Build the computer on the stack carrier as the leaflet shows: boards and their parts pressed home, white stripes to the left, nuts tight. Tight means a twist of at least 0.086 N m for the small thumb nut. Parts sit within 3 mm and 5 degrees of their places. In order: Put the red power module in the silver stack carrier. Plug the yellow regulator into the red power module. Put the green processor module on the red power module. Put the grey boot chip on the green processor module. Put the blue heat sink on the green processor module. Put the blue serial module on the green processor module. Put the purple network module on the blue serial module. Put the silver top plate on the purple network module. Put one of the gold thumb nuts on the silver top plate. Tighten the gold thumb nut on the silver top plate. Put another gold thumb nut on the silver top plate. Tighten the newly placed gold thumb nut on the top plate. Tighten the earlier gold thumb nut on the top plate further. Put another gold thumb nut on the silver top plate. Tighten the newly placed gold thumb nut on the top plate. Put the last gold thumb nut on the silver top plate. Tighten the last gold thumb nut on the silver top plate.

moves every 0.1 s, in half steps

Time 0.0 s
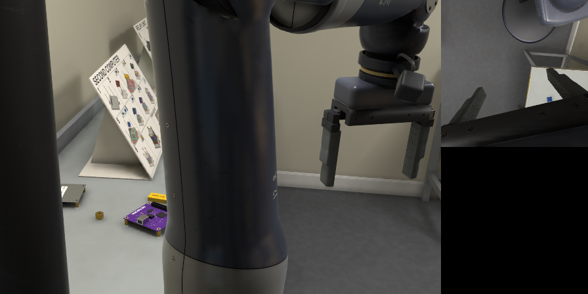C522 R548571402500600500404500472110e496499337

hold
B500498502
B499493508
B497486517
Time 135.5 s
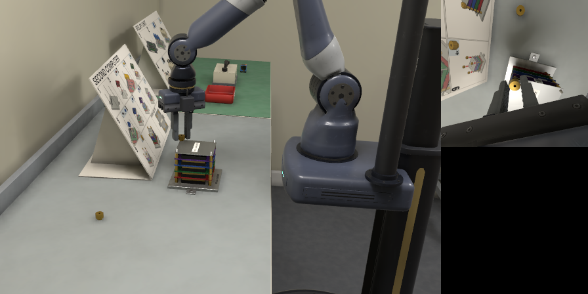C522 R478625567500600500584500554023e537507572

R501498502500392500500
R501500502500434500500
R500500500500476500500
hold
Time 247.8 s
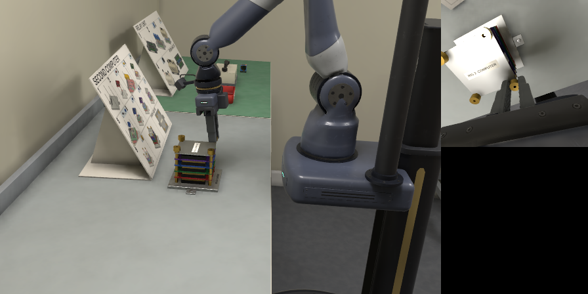C522 R499625566513599497521500598016e546503572

R501500502515598496500
R501500502517614496500
R501500502519614495500
R501500502519618492500
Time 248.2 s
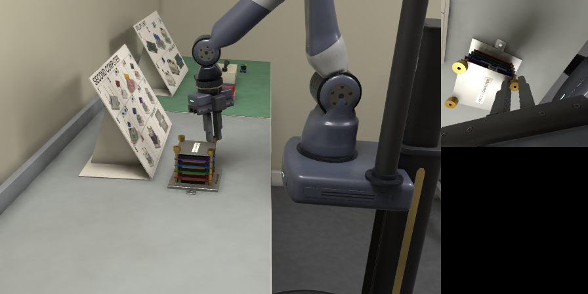C522 R499625567511599496585492552016e547503573

R500500500518616491500
R500500500518616491500
R498500501517614492500
R498500501517616492500
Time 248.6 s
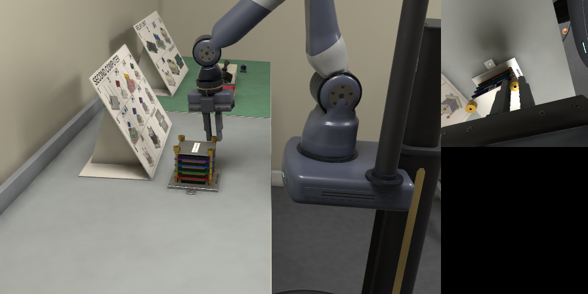C522 R500625567512599497593488466016e547503573

R497500500515616493500
R497500500515616493500
R496500501513614494500
R496500501515614496500
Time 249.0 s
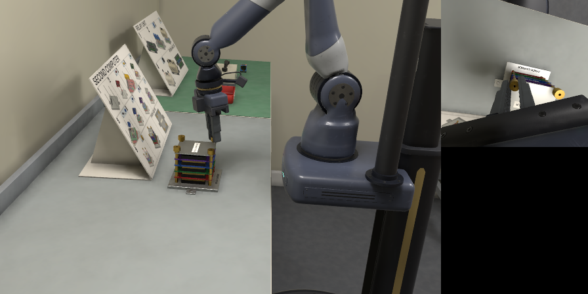C522 R500625566514599498532493405016e546503572

R497500503515616496500
R497500503516614497500
R495500504516616497500
R495498504517618496500
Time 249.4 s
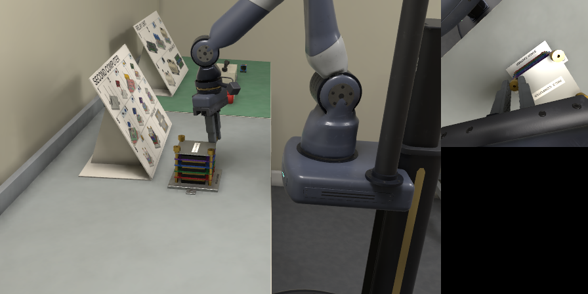C522 R500625566514599495448503415016e546503573

R497498505520616497500
R497498505522616495500
R497498505519614492500
R498498504518614491500
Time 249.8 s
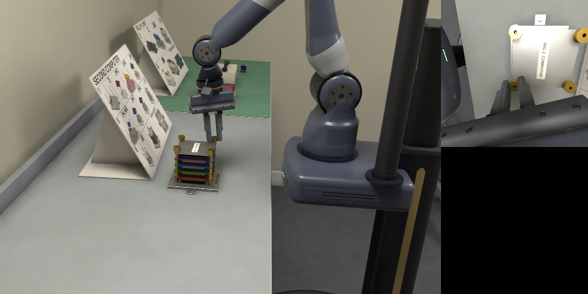C522 R500625566512599495401511488016e547503573

R498498504518614491500
R498498504518616491500
R498498504517614492500
R498498504516614495500
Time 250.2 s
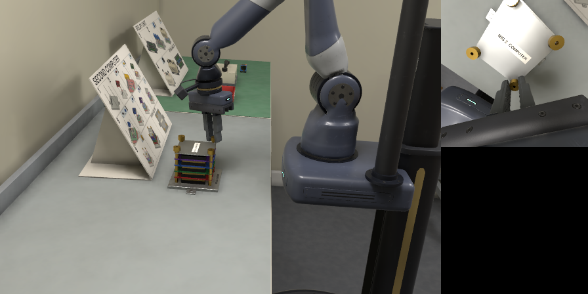C522 R500625566513599497429511569016e546503572

R498498504515608496500
R500498503509566495500
hold
R500498503499502498500
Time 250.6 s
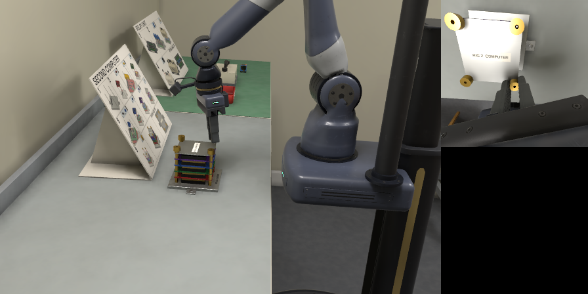C522 R500625566513599498473506596016e546503572

hold
R501500502500500500500
hold
hold
hold
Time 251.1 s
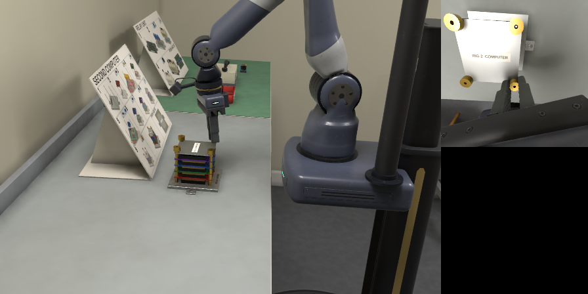C522 R499625566513599498474505596016e546503572

R501500502500500500500
hold
hold
hold
R501500502497496500510
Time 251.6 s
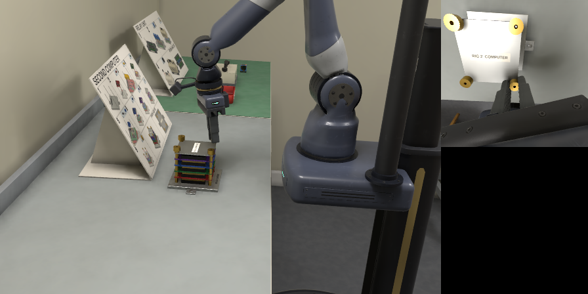C522 R499625566513599499474504596016e546503572

R501498502494484499507
R500498503492466499500
R500498503487432500500
R500498500484402503500
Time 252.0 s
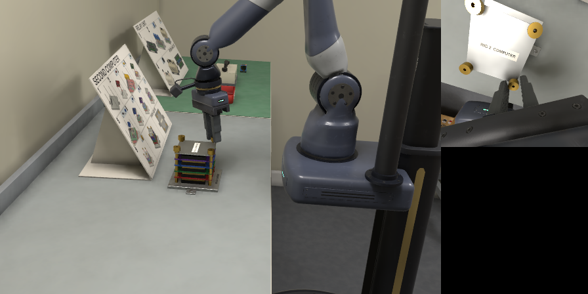C522 R499625567514599497440511579023e546503572

R500498500484386503500
R501500502485384504500
R501500502483382504500
R501500502483384504500
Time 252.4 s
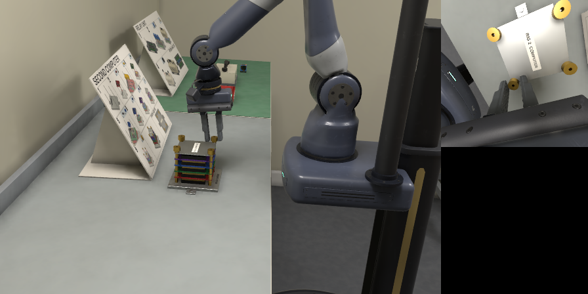C522 R499625567514599497401514502023e546503572

R501500502483384504500
R503500500485384504500
R501498502485384504500
R500498500484382503500
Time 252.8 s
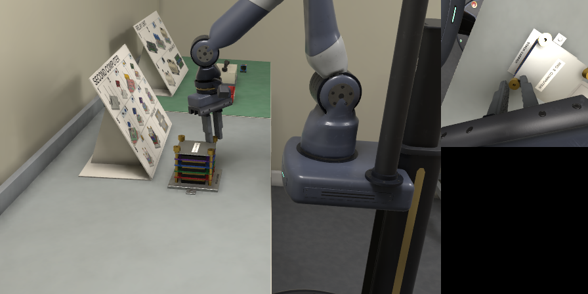C522 R499625567514599497436507423023e546503572

R500500500483382504500
R501500502483384504500
R501498502485386504500
R501498502485384504500
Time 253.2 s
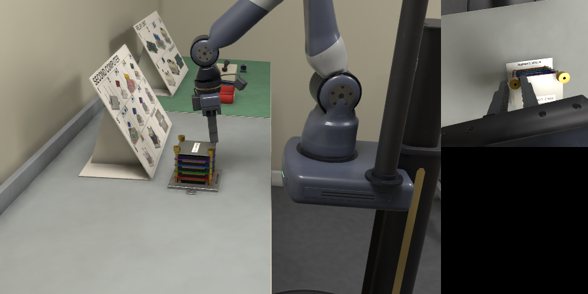C522 R499625566513599497519495402023e546503572

R501500502484382503500
R501500502483382504500
R500500500483384504500
R501500502485384504500
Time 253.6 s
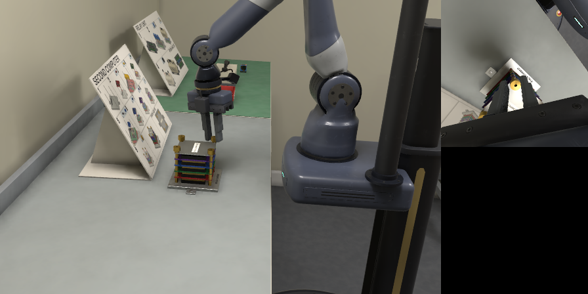C522 R499625567514599497583487445023e546503572

R501500502485384504500
R500498500483382504500
R500498500483384504500
R501500502485384504500
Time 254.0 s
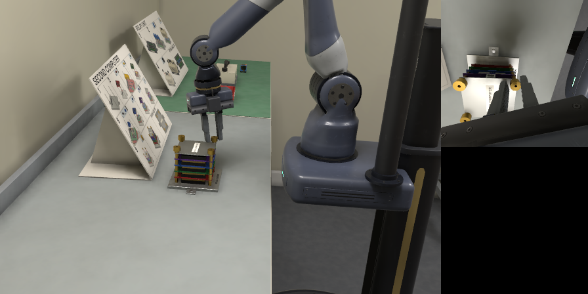C522 R499625567514599497591489541023e546503572

R501500502485384504500
R501498502485392504500
R501498502490434503500
R501500502496476501500
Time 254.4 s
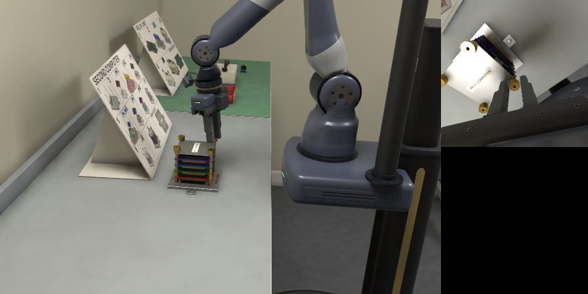C522 R499625567513599497549496587023e546503573

R500500500
hold
R501500502500504500486
R501500502503514500500
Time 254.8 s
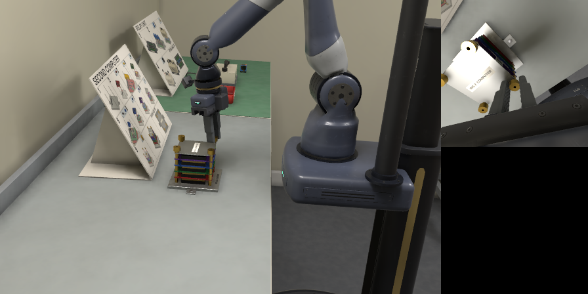C522 R499625566513599497550496586017e546503573

R501498502504532499500
R501498502510568497500
R501498502515598496500
R501498502516612495500
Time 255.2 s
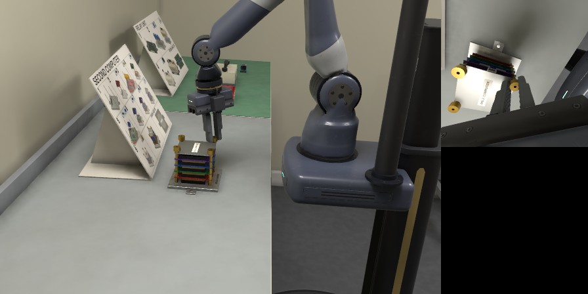C522 R499625567512599496589491544016e547503573

R500498500518616493500
R500500500518616491500
R500500500517616492500
R498500501517616492500
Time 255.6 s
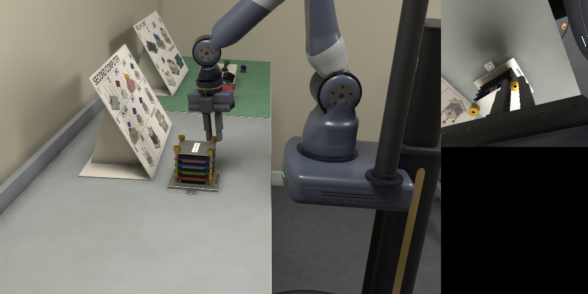C522 R500625567512599497590488458016e547503573

R497500500517618492500
R497500500515616493500
R497500500515616496500
R496500501515616496500
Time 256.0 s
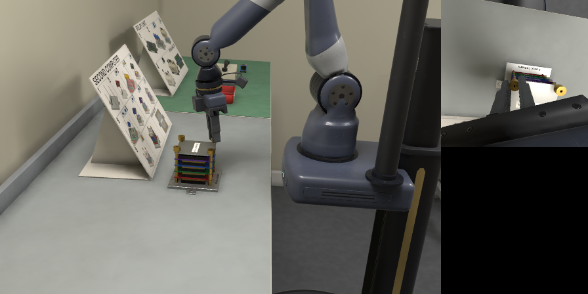C522 R500625566514599498523495403016e546503572

R497500503515618496500
R497500503516616497500
R497500503516618497500
R495498504517616496500
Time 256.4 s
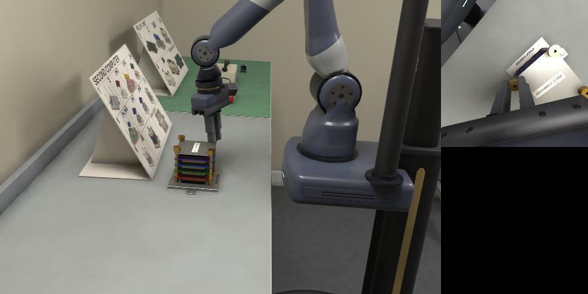C522 R500625566514599495439504421016e546503573

R497498505519614495500
R497498505521614494500
R497498505521616494500
R498498504521618494500
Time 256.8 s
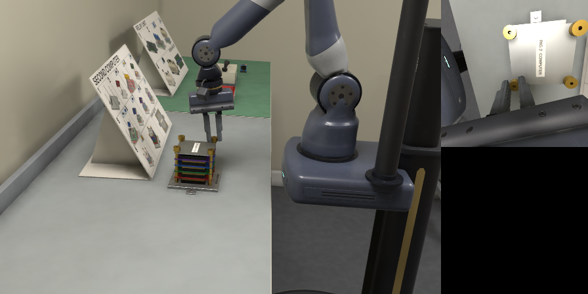C522 R500625566512599496401512498016e547503573

R498498504518616493500
R498498504517616492500
R499498506517616492500
R499498506517616492500
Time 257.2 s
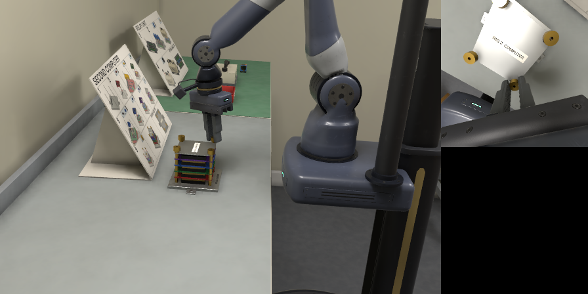C522 R499625566513599497437511577016e547503572

R500498503515608493500
R500498503510568497500
hold
R500498503
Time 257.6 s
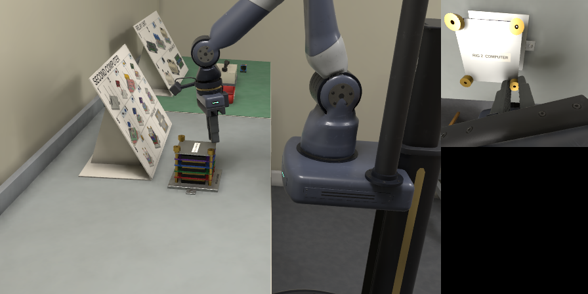C522 R499625566513599498474506596016e546503572

R500498503497500500500
hold
hold
R501500502500500500500
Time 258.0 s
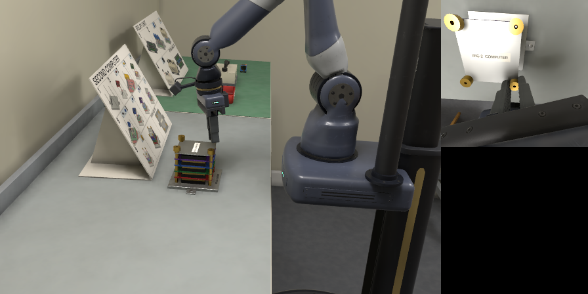C522 R499625566513599498474505597016e546503572

hold
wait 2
R501500502500500500500
hold
hold
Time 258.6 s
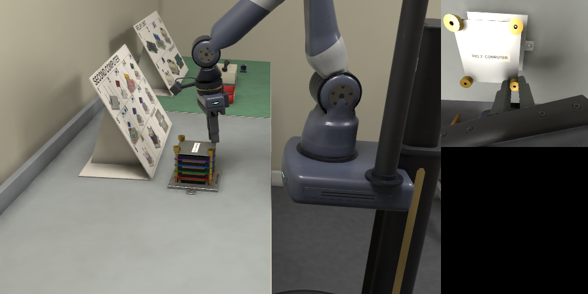C522 R499625566512599499475504597016e547503572

hold
R501500502497496500510
R501498502494484499507
R500498503492466499500
R500498503488432502500
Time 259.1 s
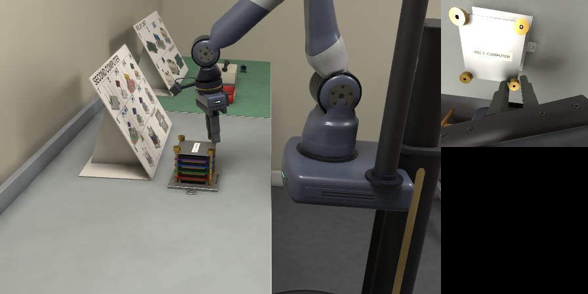C522 R499625566513599497462508592023e546503572

R501500502486400501500
R500498500484388503500
R500498500484386505500
R501500502484382505500
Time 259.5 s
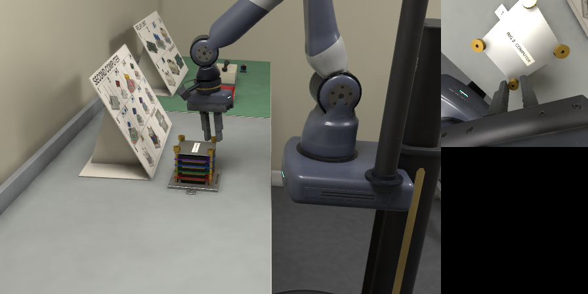C522 R499625566513599497407514535023e546503572

R501500502484382503500
R500500500484384503500
R501500502483384504500
R501500502483382504500
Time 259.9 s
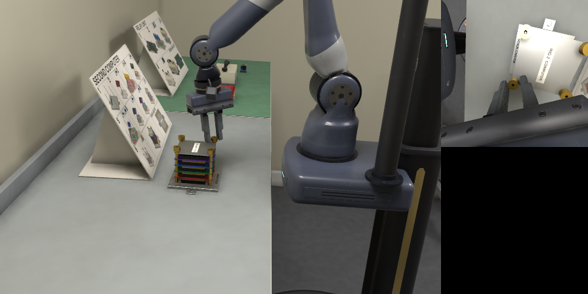C522 R499625566514599497414510449023e546503573

R501498502485382504500
R501498502485384504500
R503500500483384504500
R501500502483384504500
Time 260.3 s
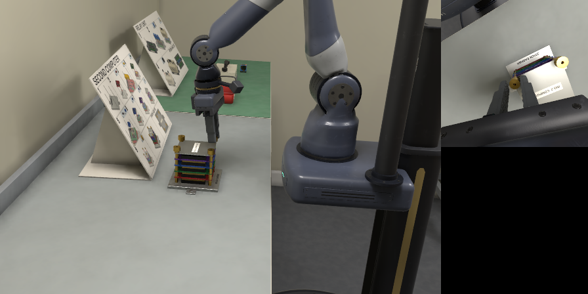C522 R499625567514599497486499401023e546503572

R501500502485382504500
R500498500485384504500
R500498500484384503500
R501500502484384503500
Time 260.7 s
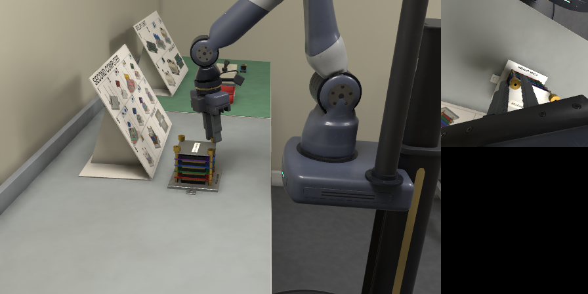C522 R499625566514599497560490420023e546503572

R501500502483384504500
R501500502484384505500
R501498502484382505500
R500498500484382503500
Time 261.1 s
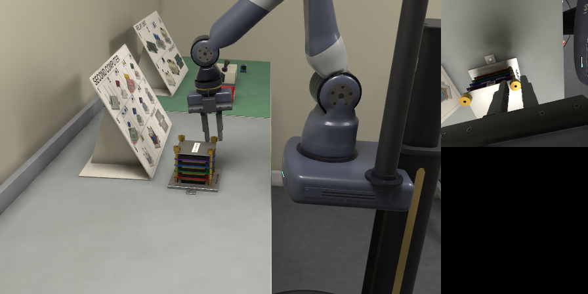C522 R499625567513599497599487509023e546503572

R500500500484384503500
R501500502484384505500
R501500502485392504500
R501498502491432502500
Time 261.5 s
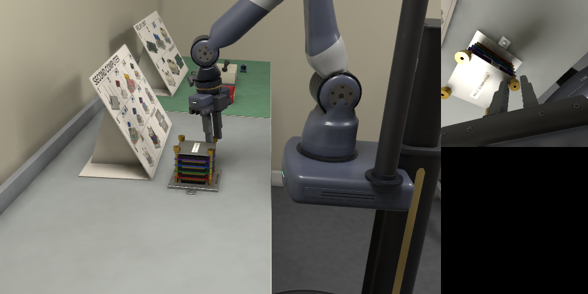C522 R499625567513599497558494582023e546503572

R500500500496476501500
hold
hold
R501498502503514500486
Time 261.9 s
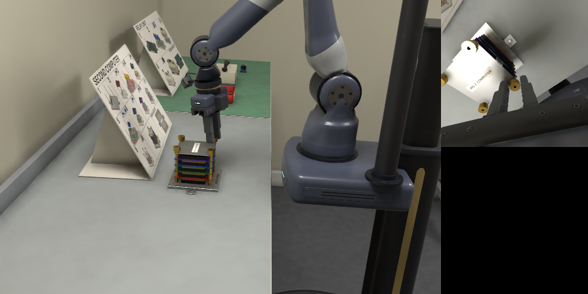C522 R499625566513599497549496587023e546503572

R501498502504532499500
R501500502509566498500
R501500502515600496500
R501498502516614495500
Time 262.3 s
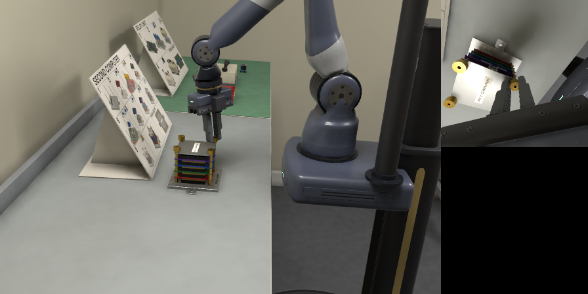C522 R499625567513599496584491554016e546503573

R500500500518616493500
R500500500518618493500
R500500500517616492500
R499500498517618492500
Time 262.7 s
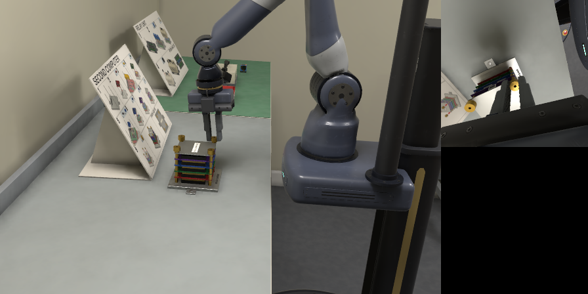C522 R500625567512599497594488469016e547503573

R497500500517618492500
R497500500515618493500
R497500500515614496500
R496500501515616496500
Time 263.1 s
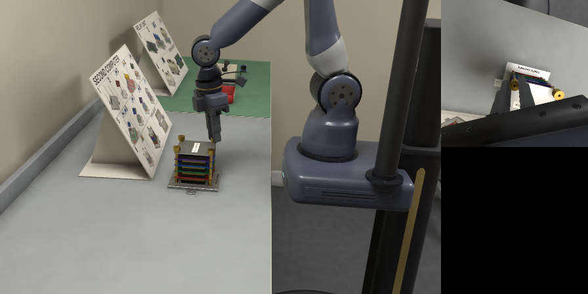C522 R500625566514599498534493406016e546503572

R496500501513618497500
R497500503516618497500
R495500504516616497500
R495500504517616496500
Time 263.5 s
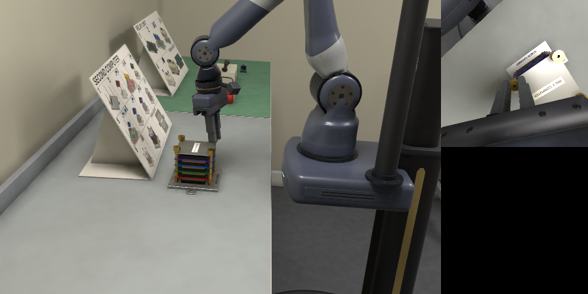C522 R500625566514599495448503414016e546503573

R497500505520616497500
R497498505522618495500
R497498505519614492500
R498498504519616492500
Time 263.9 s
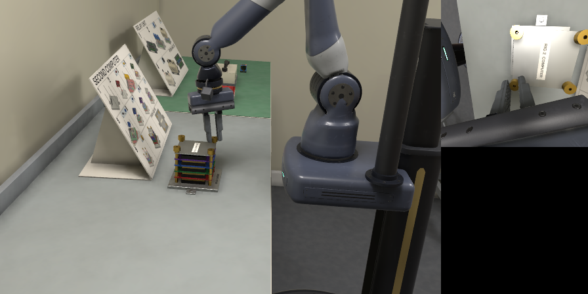C522 R500625566513599495402512486016e547503573

R499498506518616493500
R499498506518616493500
R499498506517616492500
R499498506517616492500
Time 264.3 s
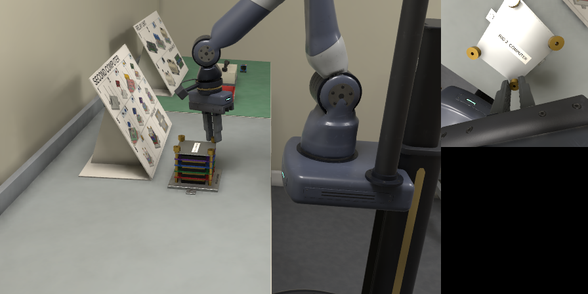C522 R499625566512599497429511569016e547503572

R501498504515608493500
R501498504507566497500
R500498503502524499500
hold
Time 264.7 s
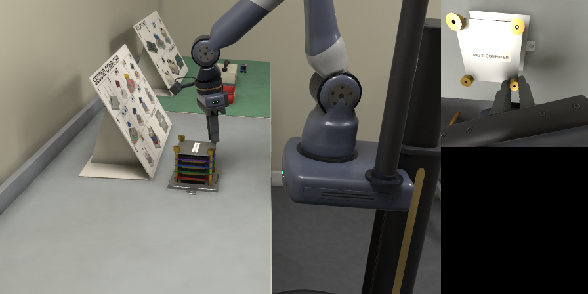C522 R499625566513599497473506596016e546503572

hold
R501500502500500500500
hold
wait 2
R501500502500500500500
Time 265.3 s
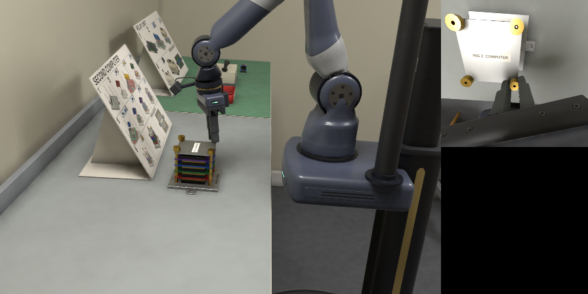C522 R499625566513599498474506596016e547503572

hold
hold
hold
R501500502497498500510
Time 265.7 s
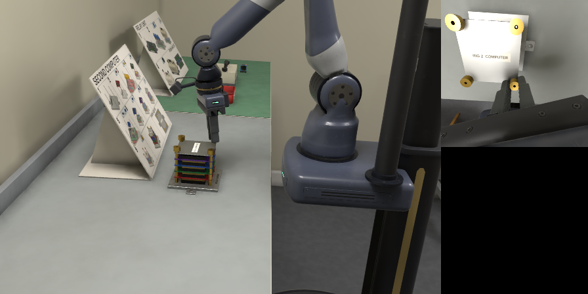C522 R499625566512599498474505596016e547503572

R501500502496484498507
R500498503494466499500
R500498503490432500500
R501498502485400504500
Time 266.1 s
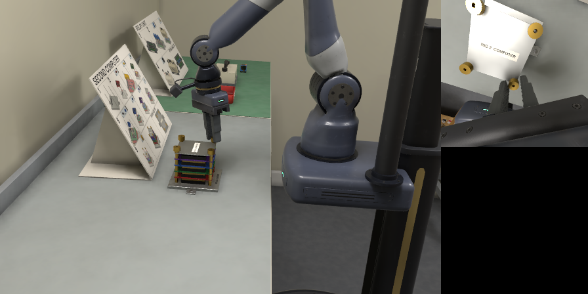C522 R499625567514599497447510585023e546503572

R501500502483386504500
R501500502484386503500
R500500500485386504500
R502498499484382505500
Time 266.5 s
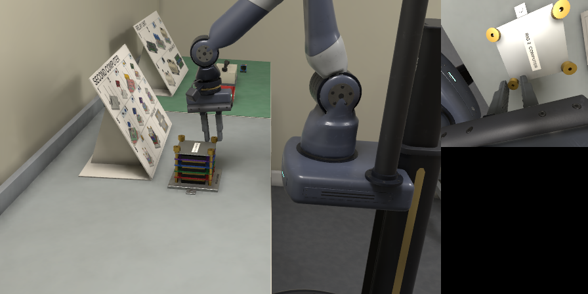C522 R499625566513599497401513502023e546503572

R501498502483382504500
R501500502484384503500
R501500502484384503500
R501500502484382503500
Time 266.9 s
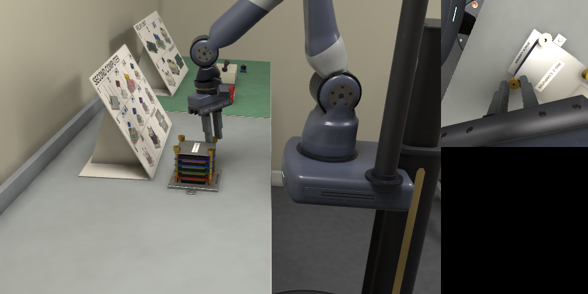C522 R499625567514599497437507423023e546503572

R501500502484384505500
R500500500484384505500
R501498502484384503500
R501498502484382503500
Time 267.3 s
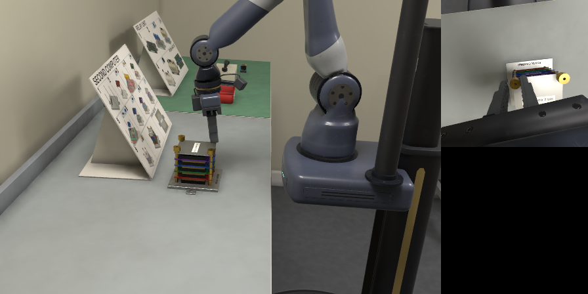C522 R499625567514599497520494402023e546503572

R501500502483384504500
R500500500484384505500
R500500500485384504500
R501498502485384504500
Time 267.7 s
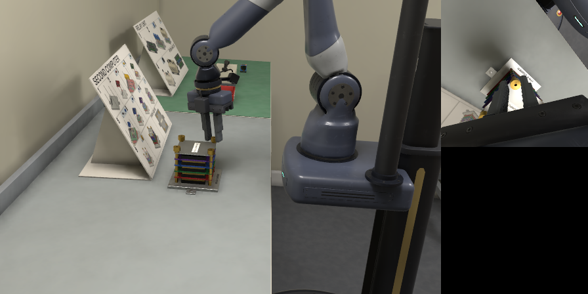C522 R499625566514599497588487455023e546503572

R501498502483382504500
R501500502483384504500
R500500500485384504500
R501500502485384504500
